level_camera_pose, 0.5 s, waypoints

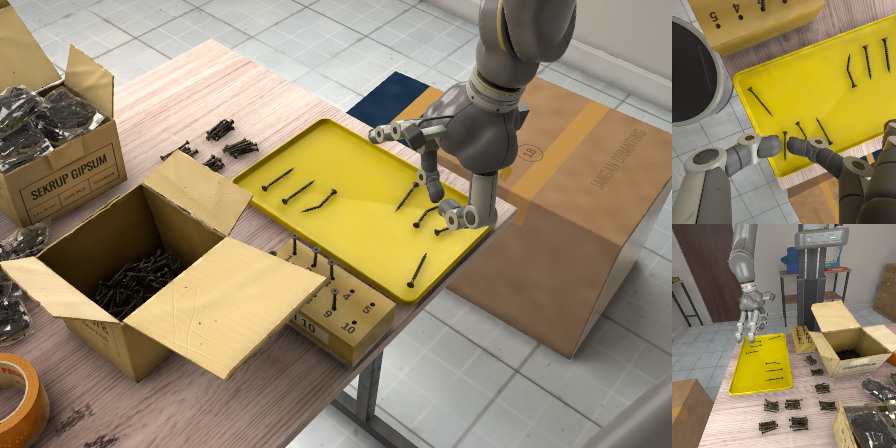R 156 663 683, -18 98 3, -43 -10 90, 6, tips 0 -15 158, 30 124 157, 0 14 160, -30 125 157. Camera 1487, 3 72 70, 100 -4 0
R539666421482598503457490590006t500500500i500500500m500500500r500500500

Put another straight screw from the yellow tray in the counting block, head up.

R545674426509599511452494587005t500499500r500500499
